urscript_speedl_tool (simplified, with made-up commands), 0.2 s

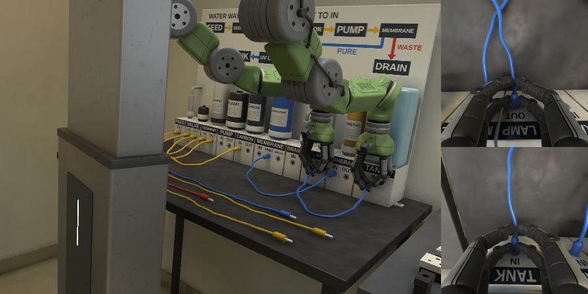R 439 288 1020, 7 99 8, -79 0 62, 0, tips 19 -5 147, 18 11 147, -18 10 145, -18 -9 145. L 313 290 1133, 3 100 3, -72 0 69, 0, tips 19 7 147, 18 -9 147, -18 -11 145, -18 12 145. Base. Camera 351, 2 21 98, 100 -9 0

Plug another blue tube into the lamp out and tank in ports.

right: speedl(in_tool([-0.038, -0.004, -0.006, 0.00, 0.00, 0.00]), a=5)
right: rq_move(255)
right: set_thumb([0.000, 0.000, 0.000])
right: set_index([0.000, 0.000, 0.000])
right: set_middle([0.000, 0.000, 0.000])
right: set_ring([0.000, 0.000, 0.000])
left: speedl(in_tool([0.002, 0.000, -0.001, 0.00, 0.00, 0.00]), a=5)
left: rq_move(255)
left: set_thumb([0.000, 0.000, 0.000])
left: set_index([0.000, 0.000, 0.000])
left: set_middle([0.000, 0.000, 0.000])
left: set_ring([0.000, 0.000, 0.000])
set_base([-0.002, 0.000, 0.00])
